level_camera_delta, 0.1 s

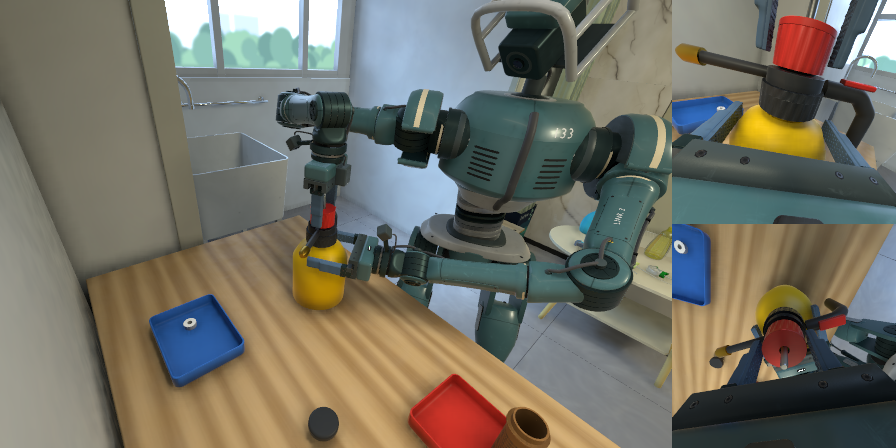R -3 312 584, -1 100 0, 36 1 93, 60. L -4 397 586, -97 -1 25, 25 1 97, 110. Base. Camera 534, 4 50 87, 100 -7 0

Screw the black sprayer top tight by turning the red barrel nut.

R500500500500500500506 L500504499501499499500 B500500500
